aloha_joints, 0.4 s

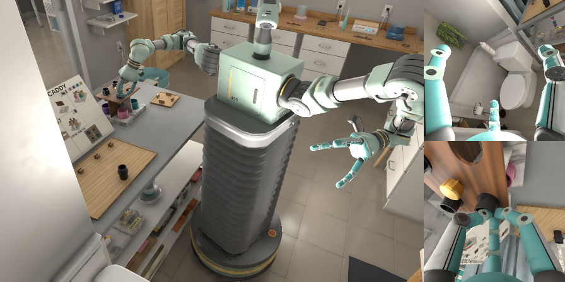R joints 105 120 -100 125 -132 82 93, 275 -591 158, 46 -17 -87, 33 94 -1, 1, tips 0 -9 147, 7 4 146, -7 4 146. L joints 152 43 82 138 3 135 5, 198 396 320, 85 -48 -21, -53 -80 -29, 142, tips 0 82 147, 71 -41 147, -71 -41 147. Torso joints 389. Base. Camera 939 545 897, -60 -50 -63, -66 75 5
[2.654, 0.756, 1.433, 2.409, 0.056, 2.351, 0.082, 1.00, 0.000, 0.082, 0.147, 0.071, -0.041, 0.147, -0.071, -0.041, 0.147, 1.824, 2.100, -1.753, 2.189, -2.298, 1.439, 1.618, 0.01, 0.000, -0.009, 0.147, 0.007, 0.004, 0.146, -0.007, 0.004, 0.146, 0.389, 0.000, 0.000, 0.000]

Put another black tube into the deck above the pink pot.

[2.654, 0.756, 1.433, 2.409, 0.056, 2.351, 0.082, 1.00, 0.000, 0.082, 0.147, 0.071, -0.041, 0.147, -0.071, -0.041, 0.147, 1.822, 2.098, -1.748, 2.188, -2.295, 1.443, 1.617, 0.02, 0.000, -0.011, 0.147, 0.009, 0.004, 0.146, -0.009, 0.005, 0.146, 0.389, 0.000, 0.000, 0.000]
